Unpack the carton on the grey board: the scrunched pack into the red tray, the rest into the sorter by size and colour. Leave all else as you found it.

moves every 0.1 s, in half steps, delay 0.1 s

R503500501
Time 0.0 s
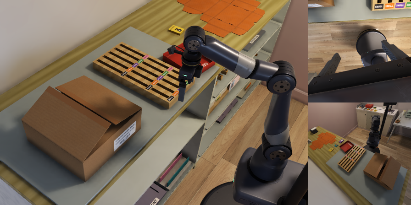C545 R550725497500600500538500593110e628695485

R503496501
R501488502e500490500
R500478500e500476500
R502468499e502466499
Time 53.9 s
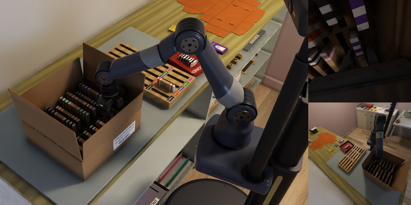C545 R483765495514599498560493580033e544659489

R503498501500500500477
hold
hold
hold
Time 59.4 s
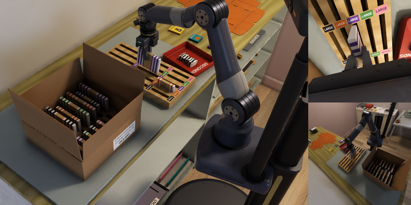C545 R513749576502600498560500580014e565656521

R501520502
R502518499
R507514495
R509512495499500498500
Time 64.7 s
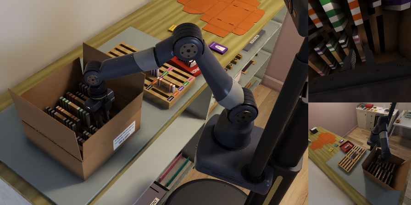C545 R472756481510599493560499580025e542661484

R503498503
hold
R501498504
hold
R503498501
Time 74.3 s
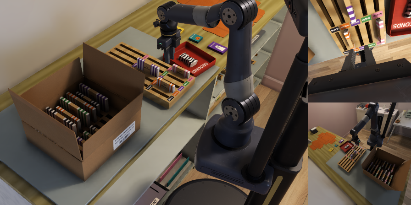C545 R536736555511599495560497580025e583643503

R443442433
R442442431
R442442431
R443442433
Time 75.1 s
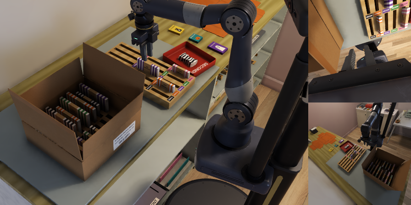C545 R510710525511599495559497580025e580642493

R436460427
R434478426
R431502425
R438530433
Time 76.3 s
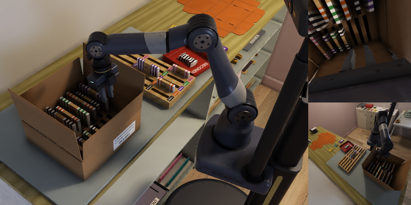C545 R476732485511599495560498580025e551654485

R466586459
R472576463
R482558472
R490536484
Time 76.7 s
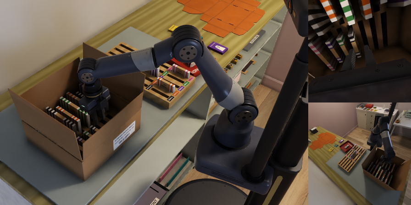C545 R468751476511599495560498580025e540662481

hold
R502500499
R503496501
hold
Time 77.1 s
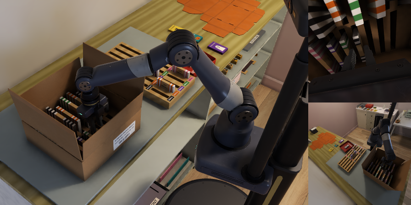C545 R466756473511599495560498580025e538665480

R503508503
R505528502
R505542502498498501500
R505544502
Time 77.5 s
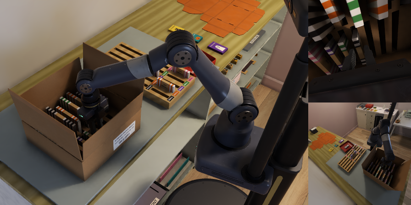C545 R467760473511599494560498580025e537665480

R505530502498500501485
R502512499
R499500498500500500500
hold
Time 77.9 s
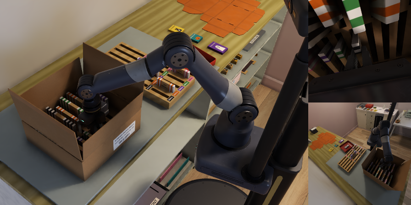C545 R467766473511599493560499580014e535668481

hold
R503498501500500500496
R503498501500500500505
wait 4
R505498502
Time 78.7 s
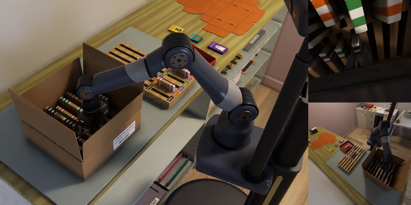C545 R467766473511599494560499580014e535668480

hold
R505498502
hold
hold
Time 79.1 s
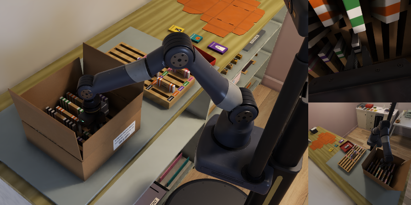C545 R467766474511599494560499580014e535668480

R503472501
R503442503
R508414512
R516400522501500502500
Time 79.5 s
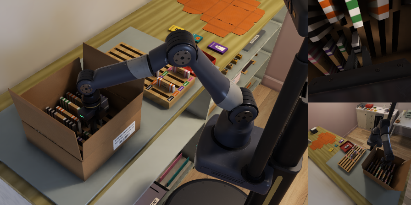C545 R467758474511599494560499580014e537665481

R524396532
R531396540501500502500
R532402544
R532400544503500501500
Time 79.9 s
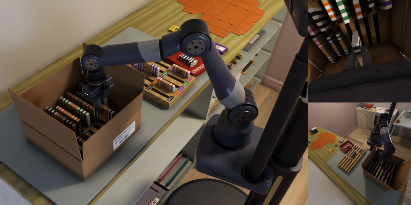C545 R472735481509599494560499580014e547657483

R532404544503500501500
R532402544501500502500
R532402544501500502500
R532404544503500501500
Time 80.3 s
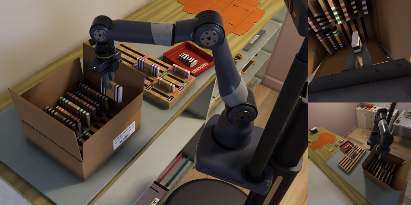C545 R479714491507600495560500580014e557650487

R537406546503500501500
R544412552501500502500
R555428561
R566452568
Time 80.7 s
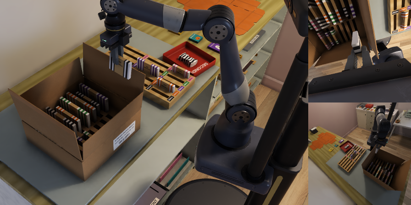C545 R487694501506600496560500580014e565647489

R573492570503500501500
R572530566
R565558558
R557576552503500501500
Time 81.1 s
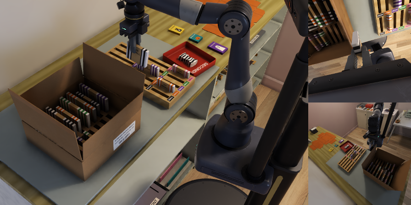C545 R502695516505600496560500580014e578643491

R550586546503500503500
R546588541503500503500
R546592541503500503500
R544590540
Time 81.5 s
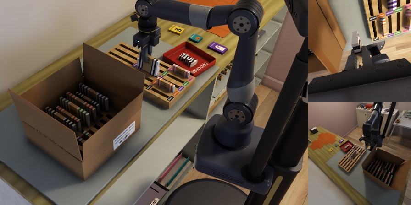C545 R513715526503600498560500580014e585641491

R544594540501500504500
R544592540503500503500
R543590538503500503500
R540590537
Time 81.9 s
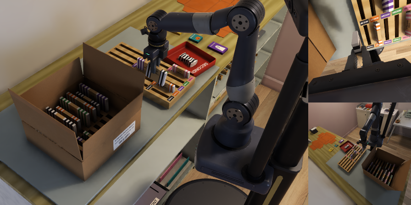C545 R522736535501600500560500580014e586641493

R528572526
R519554517
R509528507503500501500
R503508503
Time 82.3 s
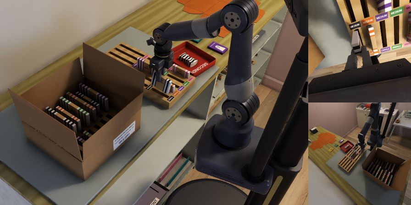C545 R528750540500600500560500580014e582642498

R502498499500500500500
R500498500
R500500500
R499508498502500499500
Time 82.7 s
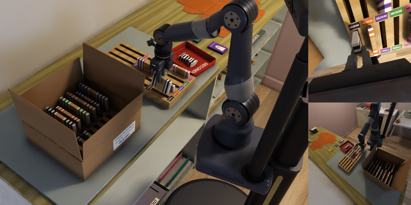C545 R528751540500600501560500580014e582642498

R501516497504500499500
R501518497
R502516499499500498500
R504514499
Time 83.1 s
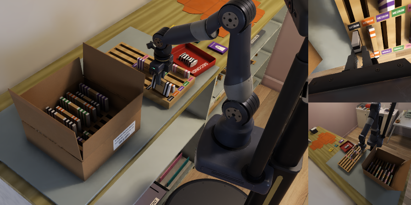C545 R528754540501600502560498580014e581643499

R505514496497500497500
R504516499493500492500
R499520503491500486500
R497528503491500486500
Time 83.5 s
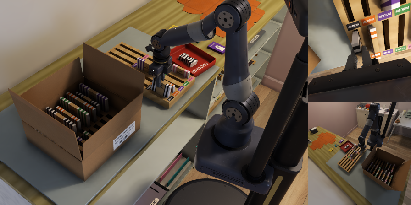C545 R528758540505600499560498580014e577644501

R498534501492500490500
R499530503
R501524502
hold
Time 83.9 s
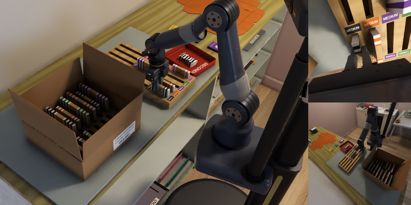C545 R527764540511599494559498580014e570648507

R500502500
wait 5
R500500500
hold
hold
R502500499500500500511
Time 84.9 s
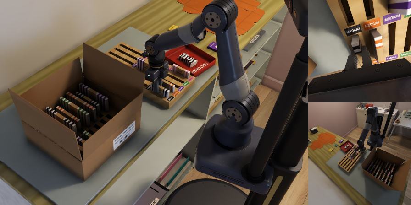C545 R527765540511599494559498580014e569648507

hold
hold
hold
R500494500
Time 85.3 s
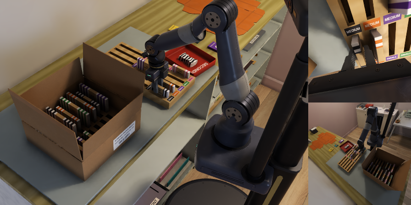C545 R527765540511599494559498580025e569648507

R500474500
R499450498
R495426493
R486408486
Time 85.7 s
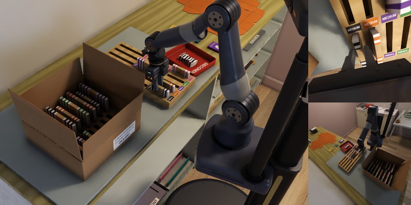C545 R527760540511599494559498580025e572647505

R474406473
R463412462
R458414458
R457414456
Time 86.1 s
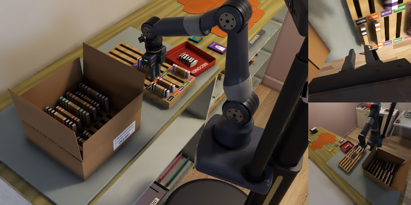C545 R521740534511599495559498580025e578643498

R459414457
R459414457
R458418458
R455420457
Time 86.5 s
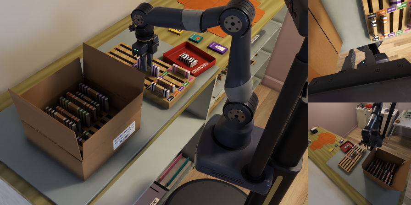C545 R512721525511599495559498580025e579642494

R453426451
R447434445
R439454437
R434480432
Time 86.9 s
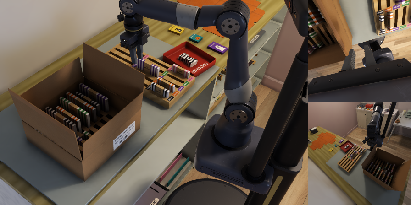C545 R501704514511599495559498580025e575643492

R435512430498502501500
R440540432
R448560436
R455570444
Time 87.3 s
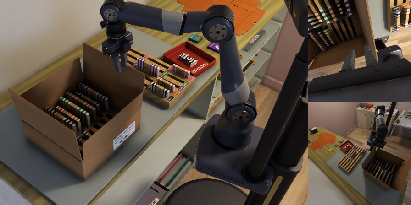C545 R487706498511599494560498580025e564647489

R459576449
R461580450
R461582448
R461580450
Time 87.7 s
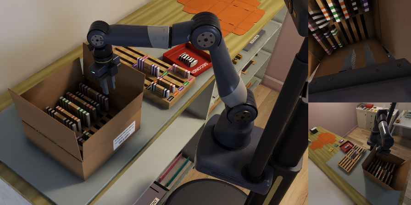C545 R477723486511599494560498580025e554652486

R462578452
R461580450
R463582449
R467578454
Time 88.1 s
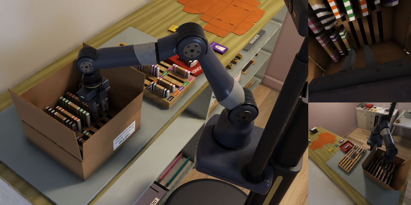C545 R468741475511599494560498580025e543660481

R473562465
R482544474
R493520487
hold
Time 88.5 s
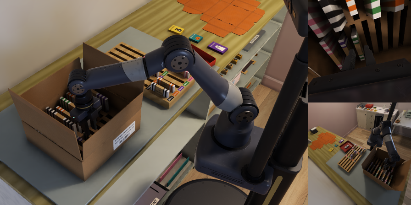C545 R461755466511599494560498580025e534669477

hold
hold
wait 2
R503496503
hold
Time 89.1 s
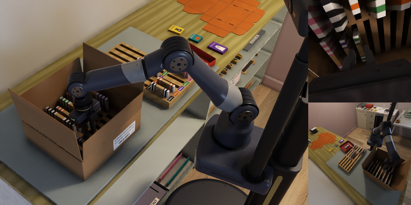C545 R461756466511599494560498580025e534669477

hold
hold
R505520502
R506540504501498502500
R506546504
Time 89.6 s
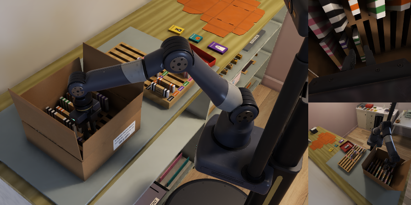C545 R461757466511599494560498580025e534669477

R505540502498500501485
R502524499
R499506498501500502500
hold
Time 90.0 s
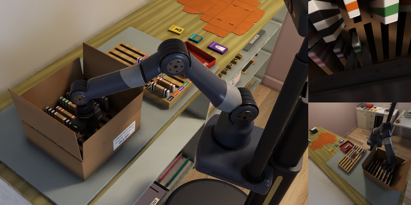C545 R462766466511599493560499580014e532672477

hold
R503474501500500500496
R503446503500500500505
R508418512
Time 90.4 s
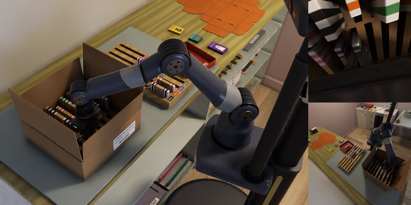C545 R461764466511599494559499580014e532671477

R519404523501500502500
R527404535
R535406545
R536410549500500500500
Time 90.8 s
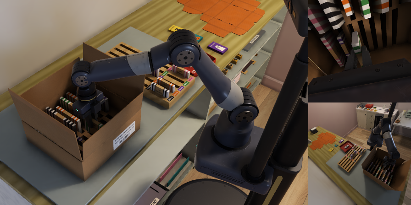C545 R465745471509599494559499580014e540663479

R537408551503500501500
R537410551503500501500
R537408551
R537410551501500502500
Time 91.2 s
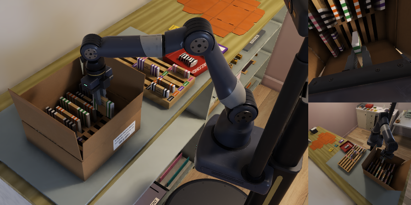C545 R472725481508600495559499580014e551654484

R537410551
R539410552501500502500
R539416552
R545420554503502501500
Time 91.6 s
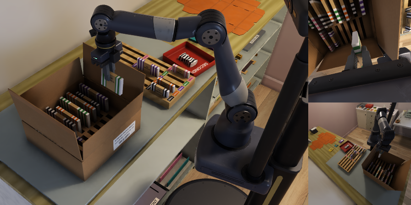C545 R480706492507600495559500580014e560649487

R553430560
R564452567
R571476570
R577504573
